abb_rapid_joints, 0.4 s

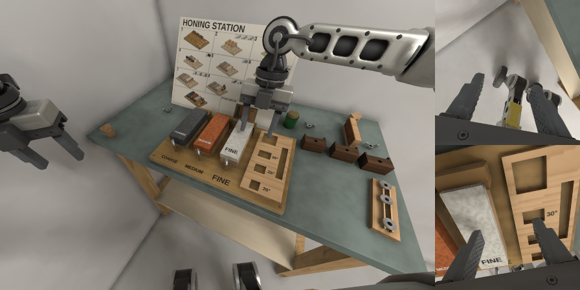R joints 96 39 -94 96 -73 91 -95, 427 -140 88, -19 10 -98, -47 -89 0, 62. L joints 124 74 -116 123 -79 91 -119, 350 309 112, 0 0 -100, 26 -97 0, 58. Torso joints 392. Base. Head -5 48. Camera 118 -7 383, 66 -6 -75, -9 -100 0
T_ROB_R: MoveAbsJ [96.3,38.6,-93.6,96.0,-72.8,90.8,-95.0], vmax, fine, tool0;
T_ROB_R: g_MoveTo 61.5;
T_ROB_L: MoveAbsJ [123.9,74.3,-116.3,122.5,-79.2,90.6,-118.8], vmax, fine, tool0;
T_ROB_L: g_MoveTo 57.6;
Set_torso [391.6];
Set_base [0.0,0.0,0.0];
Set_head [-5.0,48.3];

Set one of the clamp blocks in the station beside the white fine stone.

T_ROB_R: MoveAbsJ [98.4,56.3,-95.0,103.6,-80.2,92.3,-108.7], vmax, fine, tool0;
T_ROB_R: g_MoveTo 64.5;
